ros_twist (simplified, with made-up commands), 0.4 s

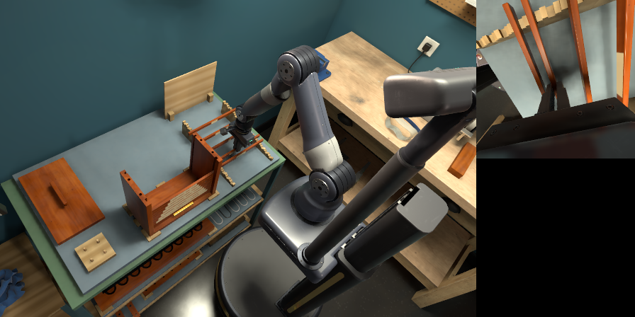R 464 -10 72, 0 0 -100, 100 1 0, 8. Base. Camera -63 687 1146, 36 -49 -79, -65 -74 17

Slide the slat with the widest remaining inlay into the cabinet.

twist: {linear: {x: -0.015, y: 0.005, z: 0.149}, angular: {x: 0.00, y: 0.00, z: 0.00}}
gripper: {position: 0.000}
cmd_vel: {linear: {x: 0.000, y: 0.000}, angular: {z: 0.000}}
